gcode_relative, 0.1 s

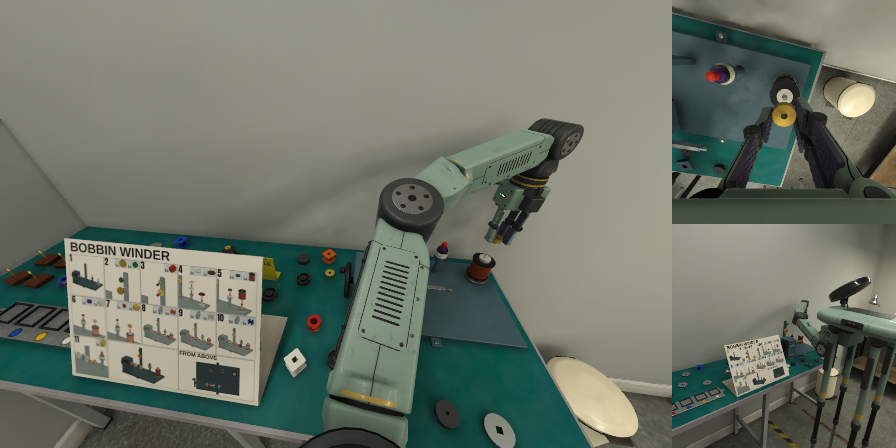R 762 -347 185, 0 1 -100, 22 -98 -1, 28. Base. Camera 243 12 554, 80 11 -58, 14 -99 0

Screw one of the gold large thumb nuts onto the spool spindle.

G91 G1 X0.1 Y-1.2 Z-8.2 A0.0 B0.0 C0.0 S18.4
